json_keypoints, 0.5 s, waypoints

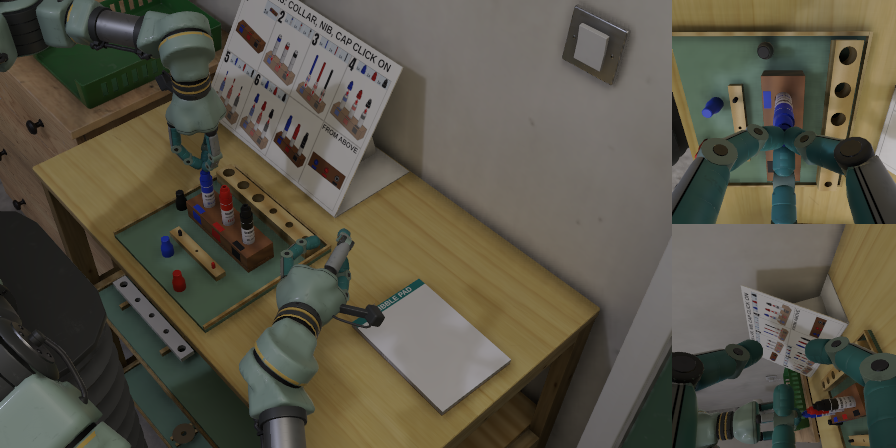R 517 -190 205, 84 52 -16, -38 35 -85, 39, tips 0 -28 146, 24 14 147, -24 14 147. L 522 142 149, 0 0 -100, 87 49 0, 1, tips 0 8 146, 7 -4 146, -8 -5 146. Base. Camera -2 -765 1065, 47 51 -72, 74 -67 1
{"right": {"points": [416.7, -252.9, 224.4, 528.5, -200.5, 230.8, 505.8, -179.5, 180.1], "thumb": [0.0, -27.6, 146.3], "index": [24.1, 13.7, 146.7], "middle": [-24.1, 13.7, 146.7]}, "left": {"points": [521.6, 141.8, 268.5, 531.0, 147.2, 148.6, 512.9, 137.0, 148.5], "thumb": [0.0, 8.0, 146.1], "index": [7.2, -3.7, 146.4], "middle": [-7.9, -4.5, 146.1]}, "base": [0.0, 0.0, 0.000]}

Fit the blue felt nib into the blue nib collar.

{"right": {"points": [416.6, -252.9, 224.5, 528.4, -200.5, 230.9, 505.6, -179.5, 180.1], "thumb": [0.0, -27.8, 146.3], "index": [24.4, 13.8, 146.8], "middle": [-24.4, 13.8, 146.8]}, "left": {"points": [520.8, 142.1, 254.2, 529.8, 147.3, 134.3, 512.4, 137.6, 134.2], "thumb": [0.0, -0.2, 141.3], "index": [-4.1, 1.8, 139.4], "middle": [2.6, 1.2, 139.0]}, "base": [0.0, 0.1, 0.000]}
